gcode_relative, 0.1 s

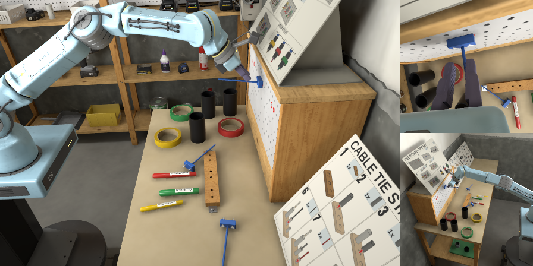R 830 37 278, 65 4 -76, -1 -100 -6, 16. Camera 705 -761 643, -2 82 -57, 100 -1 -5

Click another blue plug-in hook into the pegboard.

G91 G1 X-12.4 Y-7.9 Z7.6 A0.4 B0.4 C-0.2 S24.0
